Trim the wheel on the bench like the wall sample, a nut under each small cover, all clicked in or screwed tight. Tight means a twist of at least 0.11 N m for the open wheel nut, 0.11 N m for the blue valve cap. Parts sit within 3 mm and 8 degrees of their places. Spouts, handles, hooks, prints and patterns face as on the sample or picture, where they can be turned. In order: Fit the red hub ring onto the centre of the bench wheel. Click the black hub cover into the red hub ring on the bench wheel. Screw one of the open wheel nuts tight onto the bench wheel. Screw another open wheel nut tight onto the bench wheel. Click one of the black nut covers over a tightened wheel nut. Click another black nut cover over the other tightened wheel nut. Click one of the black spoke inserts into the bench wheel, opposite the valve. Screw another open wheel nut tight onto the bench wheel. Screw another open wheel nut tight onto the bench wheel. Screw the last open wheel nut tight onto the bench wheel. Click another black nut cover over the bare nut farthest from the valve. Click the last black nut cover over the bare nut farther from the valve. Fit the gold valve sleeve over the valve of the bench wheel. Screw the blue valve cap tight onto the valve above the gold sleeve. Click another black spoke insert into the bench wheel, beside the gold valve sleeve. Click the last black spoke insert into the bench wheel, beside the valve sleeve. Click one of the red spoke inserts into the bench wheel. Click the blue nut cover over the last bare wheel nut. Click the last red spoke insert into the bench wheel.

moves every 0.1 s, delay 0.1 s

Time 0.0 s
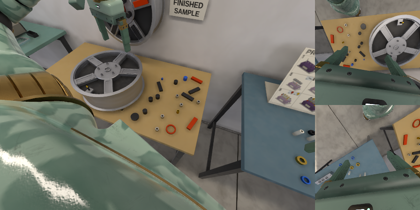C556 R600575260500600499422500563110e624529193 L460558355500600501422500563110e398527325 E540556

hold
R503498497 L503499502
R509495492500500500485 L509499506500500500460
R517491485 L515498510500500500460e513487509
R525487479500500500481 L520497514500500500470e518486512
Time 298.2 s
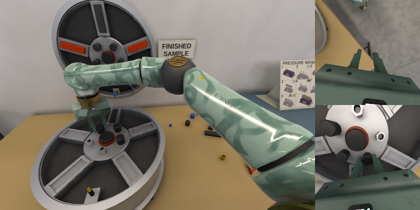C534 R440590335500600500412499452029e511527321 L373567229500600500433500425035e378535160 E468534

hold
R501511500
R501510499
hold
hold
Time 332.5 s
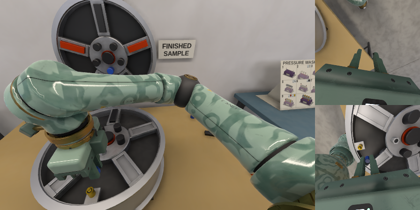C534 R458577284501600499480501598014e513543325 L373567229500600500433500425035e378536160 E468534

R494511491500497501500
R498509497
hold
R501501501
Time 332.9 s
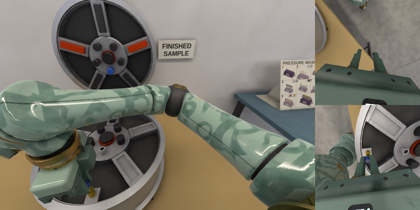C534 R456582281500600499476501597014e511547323 L373567229500600500433500425035e378536160 E468534

hold
hold
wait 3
R501501500
R501503500500500499500
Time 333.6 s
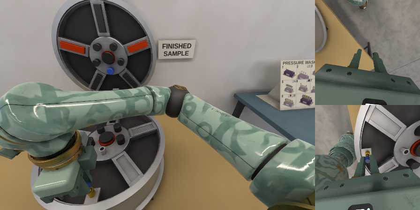C534 R456582281499600499476501597014e511547323 L373567229500600500433500425035e378536160 E468534

R501504500
R501504499501500499500
R501504499
R500504500
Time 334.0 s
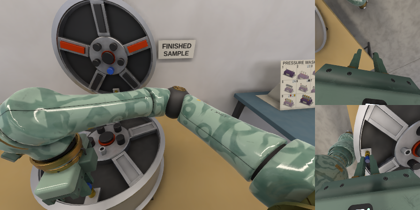C534 R456584281501600500476500597014e511548323 L373567229500600500433500425035e378536160 E468534

R500504500
R501505500
R501504500
hold
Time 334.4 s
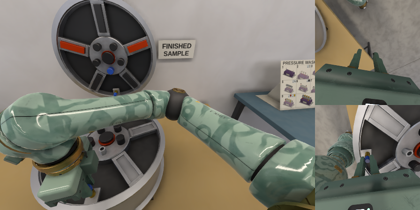C534 R456586281501600500476500597014e511549323 L373567229500600500433500425035e378536160 E468534

R501501500
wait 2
R501501500500523500500
R501501500500545500500e503484503
R501501500500552500500
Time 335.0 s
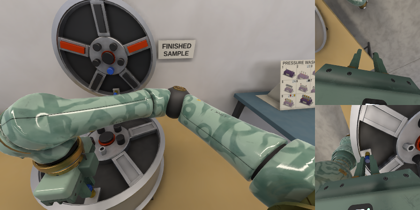C534 R456586281501600499509500600014e512546324 L373567229500600500433500425035e378536160 E468534

R501501500500553500500
R501501500501553499500
R501501500501554499500e502477499
R501501500500554500500
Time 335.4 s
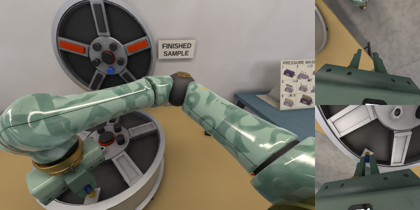C534 R456586281501600499578500562014e513535324 L373567229500600500433500425035e378536160 E468534

R501501500500553500500
R501500500501553499500
R501500500501553499500
R501500500500553499500
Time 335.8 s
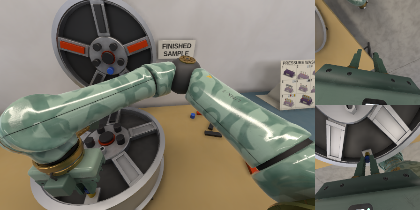C534 R456586281501600500599499486014e514525323 L373567229500600500433500425035e378536160 E468534

R501500500500553500500
R501500500500553500500
R501500500500553499500
R501500500501553499500
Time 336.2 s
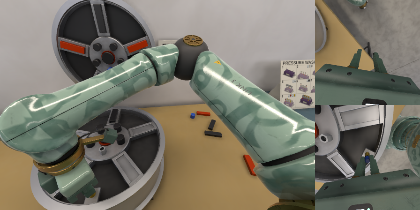C534 R456586281500600499557499418014e515514319 L373567229500600500433500425035e378536160 E468534

R501500500501553499500
R501500500500553500500
R501500500500552500500
R501500500501552500500
